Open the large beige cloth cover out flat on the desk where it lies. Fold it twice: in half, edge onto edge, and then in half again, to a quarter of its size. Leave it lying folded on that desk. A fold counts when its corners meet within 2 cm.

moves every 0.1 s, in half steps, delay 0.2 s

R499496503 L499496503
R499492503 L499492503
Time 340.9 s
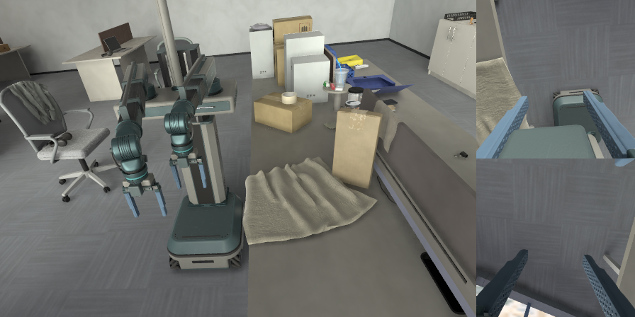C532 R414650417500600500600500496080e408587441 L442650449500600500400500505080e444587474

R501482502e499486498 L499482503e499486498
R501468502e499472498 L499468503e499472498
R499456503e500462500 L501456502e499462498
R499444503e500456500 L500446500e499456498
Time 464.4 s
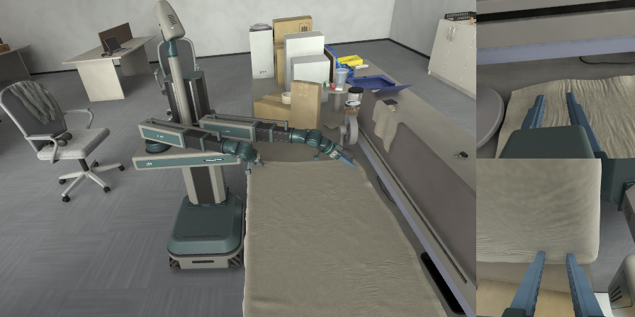C532 R504709566525574562407500538031e467662540 L617703538577564497496500400031e546662552

R494468492516500493500
R496480495
hold
R498496501
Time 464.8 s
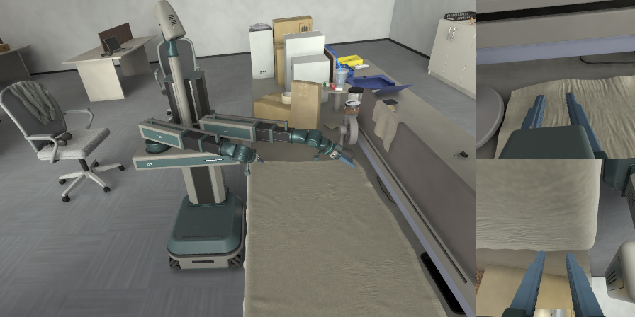C532 R504703565529565571408500538031e465662536 L617703538577564497496500400031e546662552

hold
hold
hold
hold
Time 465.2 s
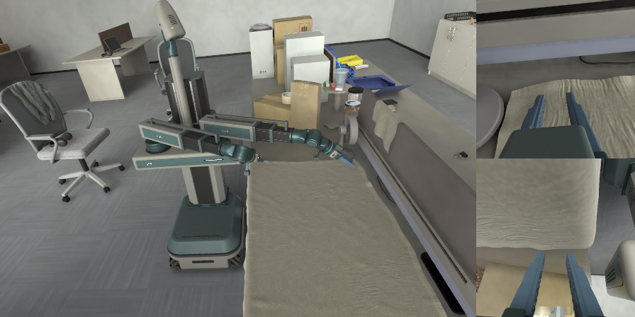C532 R504703565529564571407500538031e465662535 L617703538577564497496500400031e546662552

hold
hold
hold
hold
hold
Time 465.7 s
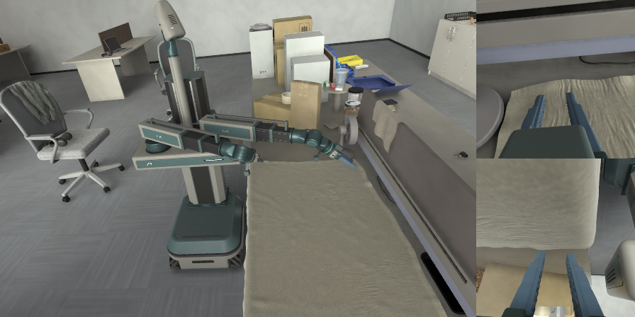C532 R504703565529564571408500538031e465662535 L617703538577564497496500400031e546662552

R498496501
R498486501e502490499 L498486501e502490499
R498468501e502472499 L498470501e502472499
R498454501e501460497 L498454501e501460497
R498450501e501456497 L498448501e499456498
R498454501e502458499 L500452500e502458499
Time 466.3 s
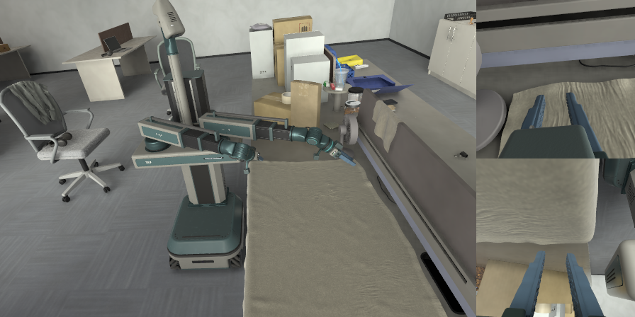C532 R504700565529564571407500538031e465660535 L617700538577564497496500400031e546660552

R498468501e502470499 L500466500e502470499
hold
L498496501
hold
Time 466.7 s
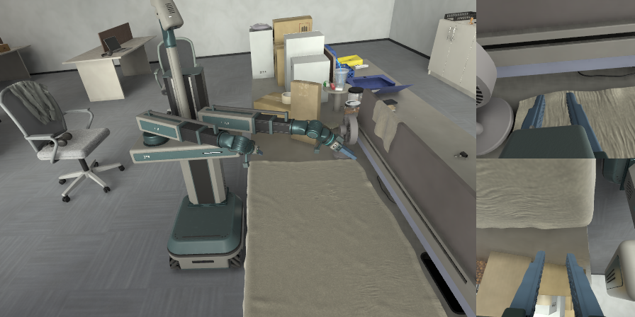C532 R504691565529565571408500538031e465651535 L617691538577564497496500400031e546651552

hold
R497504497496500502500 L498504501500496504500
R497514493491500504500 L497516499499492512500
R495526489483500505500 L499526498495490519500
R493532488479500507500 L499532498495486524500
